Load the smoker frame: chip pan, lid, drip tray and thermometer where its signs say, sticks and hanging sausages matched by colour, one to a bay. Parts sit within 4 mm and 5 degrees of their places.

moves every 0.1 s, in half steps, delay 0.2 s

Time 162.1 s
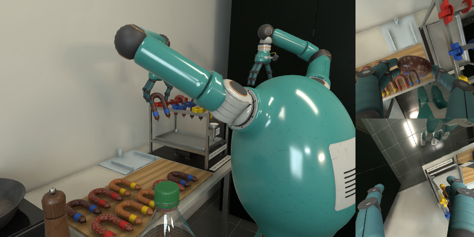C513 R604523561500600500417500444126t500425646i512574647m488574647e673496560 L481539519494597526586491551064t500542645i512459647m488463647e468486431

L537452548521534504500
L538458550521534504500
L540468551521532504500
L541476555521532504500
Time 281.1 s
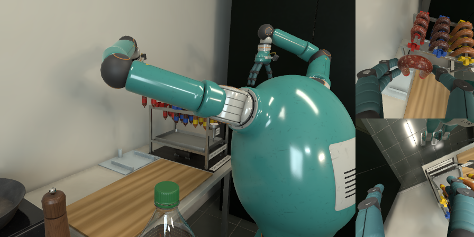C513 R604523561500600500417500444126t500425646i512574647m488574647e673496560 L469528534528572563592499461065t500543645i512460647m488463646e460506423

L542482595510512501500
L539498592e515496586
L532508577
L521512553
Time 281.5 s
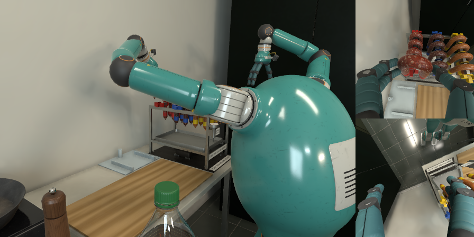C513 R604523561500600500417500444126t500425646i512574647m488574647e673496560 L479523554536567565586503449065t500543645i512460647m488463646e460508444

L511512527
L503506508
hold
hold
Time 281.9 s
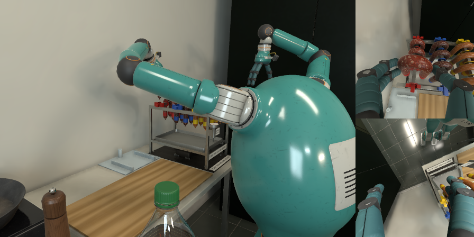C513 R604523561500600500417500444126t500425646i512574647m488574647e673496560 L483525565536567565586504449065t500543645i512460647m488463646e463508455

hold
hold
L497506500499496499500
L497516500499494499500
L499538501499494499500
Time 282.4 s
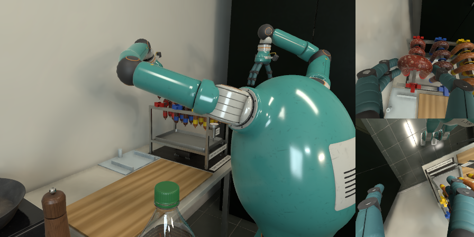C513 R604523561500600500417500444126t500425646i512574647m488574647e673496560 L482525565535567565586503450065t500543645i512460647m488463646e463508455

L500558500499494499500
L497574500499496499500
L499578499
L500574500
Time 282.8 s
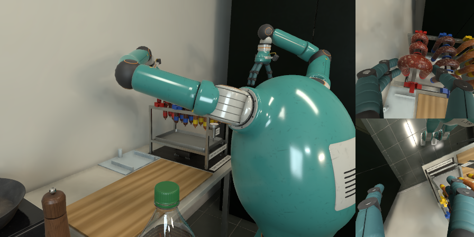C513 R604523561500600500417500444126t500425646i512574647m488574647e673496560 L482535565533567566589502454065t500543645i512460647m488463646e462510454

L500562500e494518495
L500546500
L500532500
L500518500
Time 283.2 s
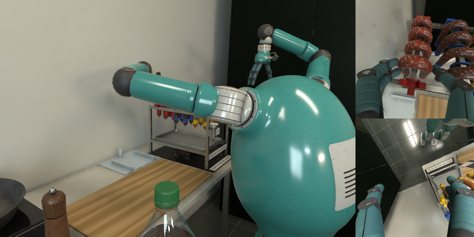C513 R604523561500600500417500444126t500425646i512574647m488574647e673496560 L482550565533567566589501454065t500543645i512460647m488463646e460516452

L500512500
hold
hold
hold
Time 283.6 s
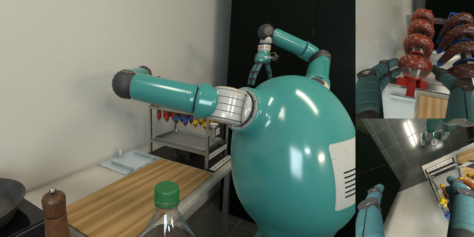C513 R604523561500600500417500444126t500425646i512574647m488574647e673496560 L482554565533567566589502454065t500543645i512460647m488463646e459518452

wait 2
Lt500491499i500508499m500505500
Lt500499500i500501500m500501500
Lt500502500i500498500m500499500
Lt500503500i500497500m500497500
Lt500503500i500496500m500496500
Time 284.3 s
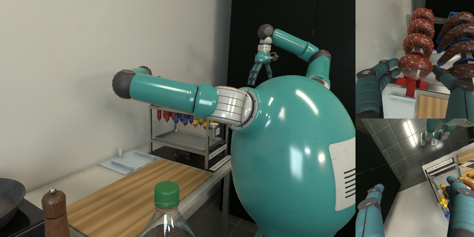C513 R604523561500600500417500444126t500425646i512574647m488574647e672496560 L482554565533567566589502454067t500545645i512459647m488462646e459518452

Lt500506500i500494500m500489500
Lm500488500
L499502499t500502500m500488500
Lm500491500
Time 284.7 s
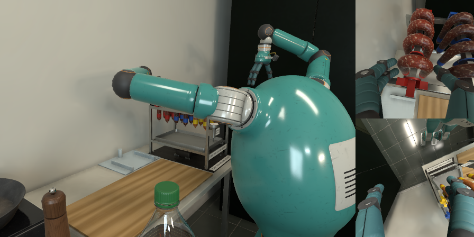C513 R604523561500600500417500444126t500425646i512574647m488574647e672496560 L482554565533567566589502454077t500549646i512454647m488457646e459518452

Lt500499500
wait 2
Lm500498499
Lm500499499
hold
L497498497m500499500
L496490493m500499500
L491476486m500500501
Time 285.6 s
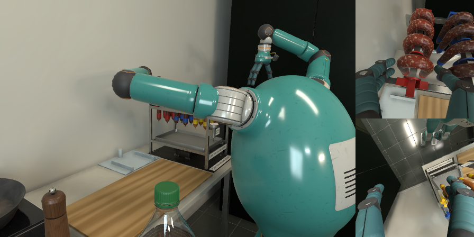C513 R604523561500600500417500444126t500425646i512574647m488574647e672496560 L482554565533567566589502454082t500550645i512452647m488449646e459518452

L488462478m500501500
L484446468
L476436458m500502500
L469434454
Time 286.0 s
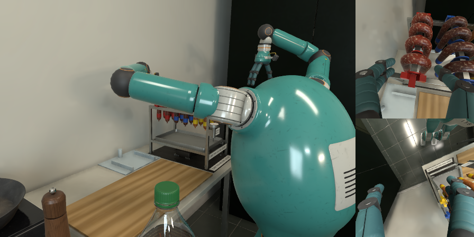C513 R604523561500600500417500444126t500425646i512574647m488574647e672496560 L480548561533567566589502454082t500550645i512452647m488449647e459517449

L469434454
L473442461m500501500
L481460471
L490480485
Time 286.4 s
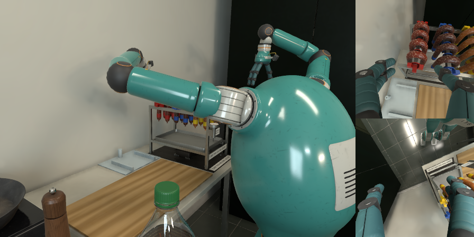C513 R604523561500600500417500444126t500425646i512574647m488574647e672496560 L474534551533567566589502454082t500550645i512452647m488451647e459512441

hold
L500498500
L500500500
hold
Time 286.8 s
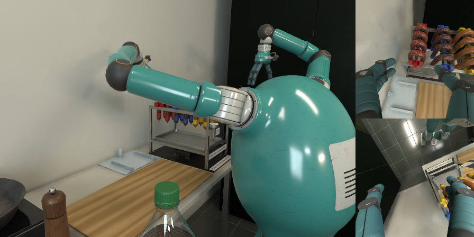C513 R604523561500600500417500444126t500425646i512574647m488574647e673496560 L472530548533568566589502454082t500550645i512452647m488451647e459510438

hold
hold
hold
hold
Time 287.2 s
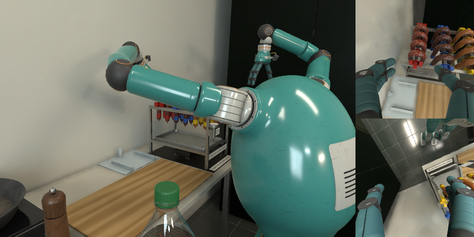C513 R604523561500600500417500444126t500425646i512574647m488574647e672496560 L472530548533567566589502454082t500550645i512452647m488451647e459510438

hold
hold
hold
hold
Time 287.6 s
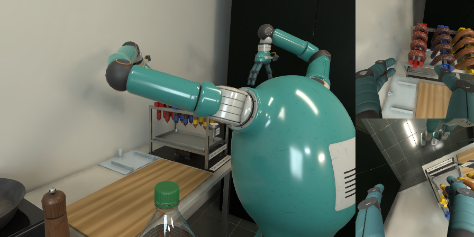C513 R604523561500600500417500444126t500425646i512574647m488574647e672496560 L472530548533567566589502454082t500550645i512452647m488451647e459510438

done
